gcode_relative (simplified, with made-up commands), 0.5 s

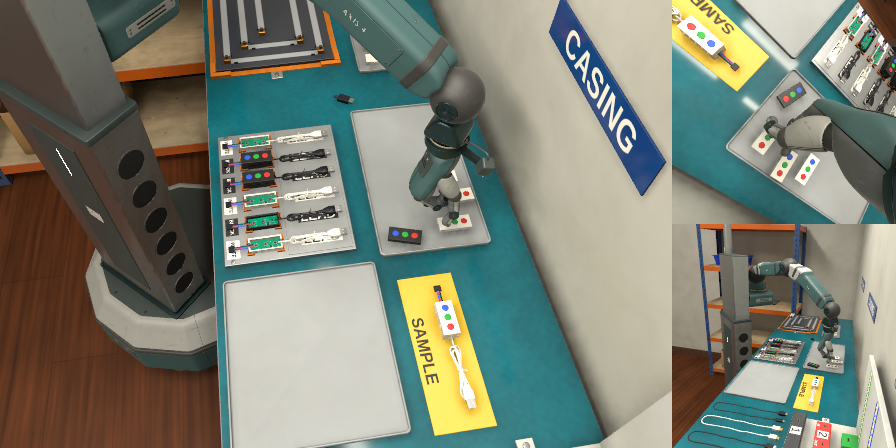R 130 -685 45, 39 -44 -80, -53 61 -59, 0, tips 50 64 106, 21 42 63, 5 46 117. Base. Camera -467 -866 846, 46 33 -82, 57 -82 -1

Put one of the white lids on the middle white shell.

G91 G1 X3.3 Y-7.0 Z-5.9 A0.4 B0.0 C0.5 S0.0
